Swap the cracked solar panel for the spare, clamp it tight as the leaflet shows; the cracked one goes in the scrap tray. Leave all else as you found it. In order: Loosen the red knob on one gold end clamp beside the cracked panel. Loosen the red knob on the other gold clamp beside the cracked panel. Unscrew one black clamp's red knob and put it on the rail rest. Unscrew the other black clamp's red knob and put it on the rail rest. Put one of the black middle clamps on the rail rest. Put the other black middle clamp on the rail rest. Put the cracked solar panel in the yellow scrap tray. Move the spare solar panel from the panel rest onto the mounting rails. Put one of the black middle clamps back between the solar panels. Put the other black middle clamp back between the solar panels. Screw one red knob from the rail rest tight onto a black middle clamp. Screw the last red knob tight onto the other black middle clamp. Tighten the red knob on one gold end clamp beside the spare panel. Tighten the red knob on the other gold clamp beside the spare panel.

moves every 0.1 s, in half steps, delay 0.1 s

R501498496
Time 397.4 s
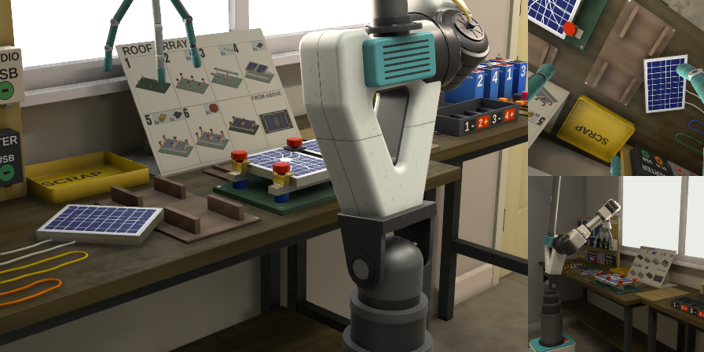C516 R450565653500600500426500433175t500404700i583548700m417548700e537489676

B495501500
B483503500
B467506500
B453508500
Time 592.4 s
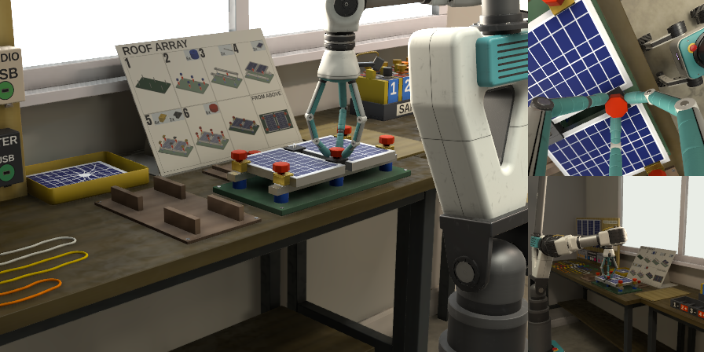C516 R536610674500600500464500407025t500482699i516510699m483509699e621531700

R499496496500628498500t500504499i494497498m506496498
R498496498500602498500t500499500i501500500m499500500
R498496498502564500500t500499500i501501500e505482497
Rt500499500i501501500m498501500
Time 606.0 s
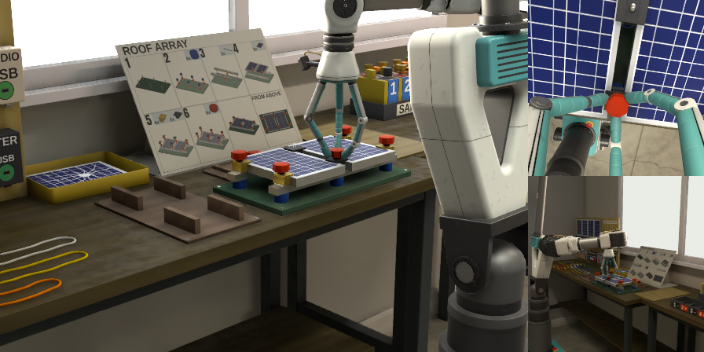C516 R536611674500600500599500515023t500483697i516509699m485508698e620535700

R500492498500650500500
R503492496500650500500
R503492496500650500500e505488497
R503492496500650498500i451475472m547476473
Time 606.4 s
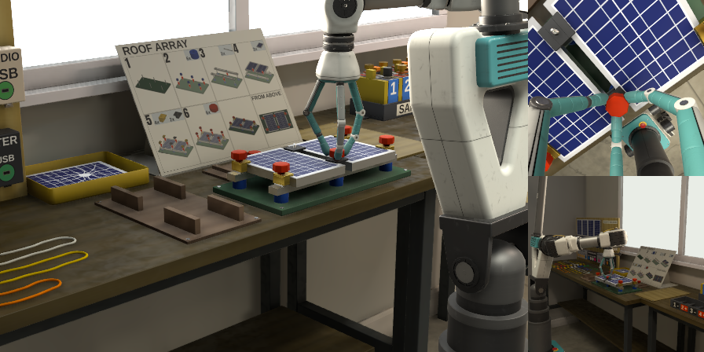C516 R536611674500600500578500437023t500483697i518508699m486510698e621533700

R503492496500650498500
R505492497500650498500i449478472m544474474
R503492494500650500500i446481471m542469474e507486497
R505490495500650500500t501535485i444487471m537464474
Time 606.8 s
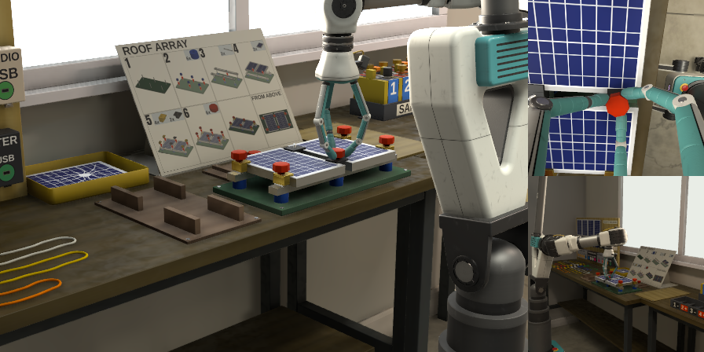C516 R536611674500600500506500400023t500484697i520500698m493517698e621532700

R503490492500650500500t501534485i444493472m532459474
R503490490500648500500t501534486i443499473m527455475
R502490488500628500500t501534485i442501472m526452474e502490498
R501496496500486500500t501534485i441504472m525449473e502506500
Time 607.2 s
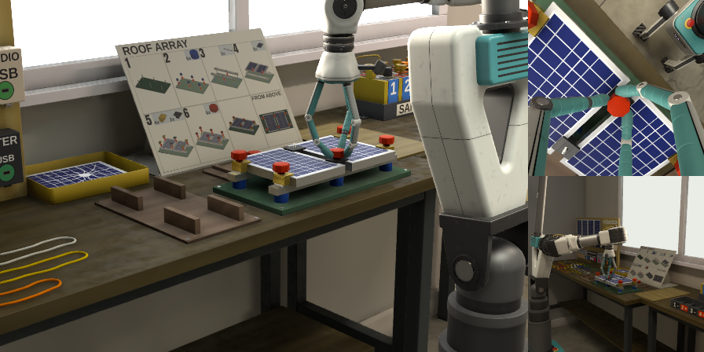C516 R536611675500600500438500421024t500484697i519495697m498519697e621530699

Rt502534485i441506472m523447472
R499496496t502534485i441507473m522444472
Rt502534485
Rt502535485
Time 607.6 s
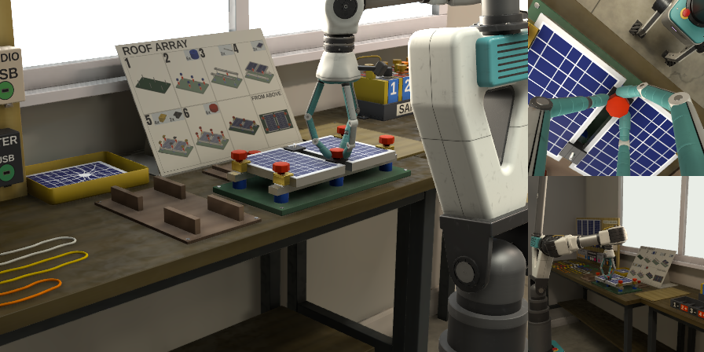C516 R536611675500600500440500420023t500484697i518497697m493517697e621530699

Rt502528489i451503479m525456478
R496494497t501511497i483497495m512487495
R497490495t500499500i500499500m501500500
Rt500499500i501500500m500501500
